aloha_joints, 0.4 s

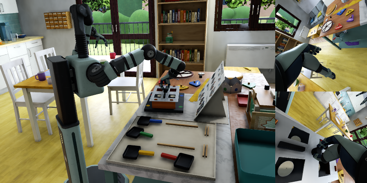R joints 117 15 -5 62 -66 -59 -66, 530 -195 958, 0 0 -100, -30 95 0, 21, tips 13 22 104, 20 56 105, 5 56 105, -8 36 47. L joints 161 -7 -86 110 -78 -31 -15, 346 423 1200, 0 0 -100, -100 0 0, 81, tips 13 10 103, 18 -89 104, 3 -89 105, -11 -90 102. Torso joints 719. Base. Camera -368 -1379 1518, 46 81 -36, 86 -51 -5
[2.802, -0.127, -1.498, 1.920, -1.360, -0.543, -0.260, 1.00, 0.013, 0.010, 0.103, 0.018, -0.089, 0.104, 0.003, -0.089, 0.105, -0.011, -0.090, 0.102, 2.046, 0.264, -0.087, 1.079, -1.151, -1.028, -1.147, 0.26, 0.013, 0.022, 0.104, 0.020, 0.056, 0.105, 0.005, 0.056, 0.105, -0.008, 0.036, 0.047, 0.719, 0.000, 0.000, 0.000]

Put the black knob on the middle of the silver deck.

[2.803, -0.128, -1.498, 1.921, -1.360, -0.544, -0.259, 1.00, 0.013, 0.010, 0.103, 0.018, -0.089, 0.104, 0.003, -0.089, 0.105, -0.011, -0.090, 0.102, 2.189, 0.199, -0.252, 1.363, -1.027, -0.693, -1.088, 0.07, 0.015, 0.038, 0.100, 0.019, 0.048, 0.103, 0.005, 0.048, 0.102, -0.008, 0.036, 0.047, 0.719, 0.000, 0.000, 0.000]
